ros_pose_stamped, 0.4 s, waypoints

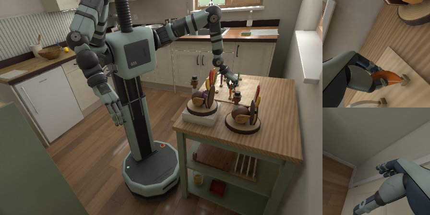R 452 -295 355, 0 0 -100, 100 0 0, 81, tips 13 -10 103, 18 89 104, 3 90 105, -11 90 102. L 362 526 102, -6 14 -99, -93 -37 0, 5, tips 13 -27 105, 20 -44 106, 6 -45 106, -8 -34 55. Base. Camera 977 -443 699, -71 45 -55, 60 79 -11
right_pose: {position: {x: 0.4525, y: -0.2945, z: 0.3548}, orientation: {x: -0.707, y: -0.707, z: 0.001, w: 0.001}}
right_gripper: {position: 0.0806}
right_thumb: {thumb_x: 0.0125, thumb_y: -0.0103, thumb_z: 0.1033}
right_index: {index_x: 0.0177, index_y: 0.0890, index_z: 0.1043}
right_middle: {middle_x: 0.0033, middle_y: 0.0896, middle_z: 0.1053}
right_ring: {ring_x: -0.0105, ring_y: 0.0899, ring_z: 0.1022}
left_pose: {position: {x: 0.3618, y: 0.5262, z: 0.1025}, orientation: {x: -0.826, y: 0.558, z: 0.064, w: 0.043}}
left_gripper: {position: 0.0051}
left_thumb: {thumb_x: 0.0127, thumb_y: -0.0269, thumb_z: 0.1053}
left_index: {index_x: 0.0204, index_y: -0.0438, index_z: 0.1060}
left_middle: {middle_x: 0.0056, middle_y: -0.0454, middle_z: 0.1060}
left_ring: {ring_x: -0.0081, ring_y: -0.0340, ring_z: 0.0551}
base: {forward: 0.0000, left: 0.0000, turn_left: 0.000}

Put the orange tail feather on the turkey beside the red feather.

right_pose: {position: {x: 0.4524, y: -0.2945, z: 0.3549}, orientation: {x: -0.707, y: -0.707, z: 0.001, w: 0.001}}
left_pose: {position: {x: 0.3616, y: 0.5266, z: 0.1154}, orientation: {x: -0.826, y: 0.558, z: 0.064, w: 0.043}}
left_gripper: {position: 0.0000}
left_thumb: {thumb_x: 0.0146, thumb_y: -0.0440, thumb_z: 0.0993}
left_index: {index_x: 0.0181, index_y: -0.0366, index_z: 0.1030}
left_middle: {middle_x: 0.0046, middle_y: -0.0403, middle_z: 0.1026}
left_ring: {ring_x: -0.0081, ring_y: -0.0340, ring_z: 0.0519}
base: {forward: 0.0000, left: 0.0001, turn_left: 0.000}
